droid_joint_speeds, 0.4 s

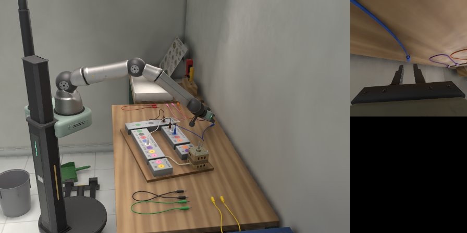R joints 52 69 -6 58 74 43 76, 598 -565 907, 76 -4 -65, 5 100 0, 26. Torso joints 580. Base. Camera -995 -1537 1805, 71 55 -43, 63 -77 5

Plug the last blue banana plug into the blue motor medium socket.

[-0.03, 0.22, 0.01, -0.24, -0.01, -0.03, 0.05, 0.77, 0.000, 0.000, 0.000, 0.000]
